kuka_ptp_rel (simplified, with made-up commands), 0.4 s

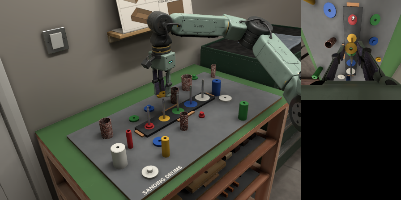R joints 33 112 -76 96 -66 101 -23, 681 165 148, -1 0 -100, 100 2 -1, 33. Torso joints 611. Base. Camera 43 733 579, 69 -54 -48, -65 -76 -7

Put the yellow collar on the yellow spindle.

PTP_REL {A1 -0.16, A2 -0.52, A3 -0.84, A4 0.28, A5 -0.59, A6 -0.43, A7 0.22}
GRIP(28.5)
